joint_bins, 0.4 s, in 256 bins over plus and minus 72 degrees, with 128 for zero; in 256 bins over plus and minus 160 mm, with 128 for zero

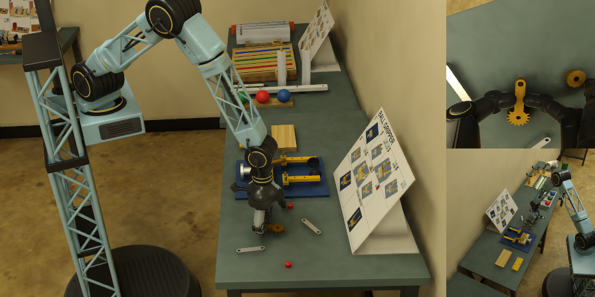R joints 60 50 10 106 -17 24 -90, 447 -502 14, 1 0 -100, 63 78 1, 9, tips 0 -19 157, 30 114 165, 0 14 159, -30 114 165. Torso joints 617. Camera -23 -1739 1113, 24 82 -52, 95 -32 -7

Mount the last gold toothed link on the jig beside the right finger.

118 123 120 131 142 129 154 0 128 128 128 128 120 133 128 127 128 128 120 133 128
